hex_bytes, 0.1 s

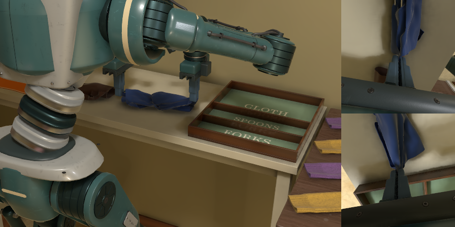R 75 658 1362, 1 100 -1, 43 0 90, 3. L -152 684 1449, -1 100 -1, -43 -1 -90, 3. Base. Camera 719, 0 46 89, 100 -1 0

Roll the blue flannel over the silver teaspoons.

80F807801800800800F7580580181B800800800F76800800800
